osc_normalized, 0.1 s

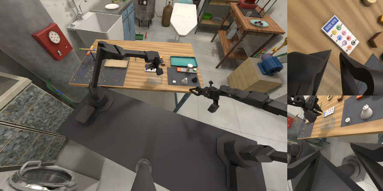R 301 -147 181, 31 69 -65, 60 -67 -43, 66. L 494 191 80, 34 16 -92, 71 -69 14, 19. Camera -144 25 691, 48 19 -85, 37 -93 0

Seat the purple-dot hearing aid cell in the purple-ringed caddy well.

[0.000, 0.000, 0.000, 0.000, 0.000, 0.000, -1.00, -0.040, -0.024, 0.005, -0.020, 0.037, 0.243, 0.42]
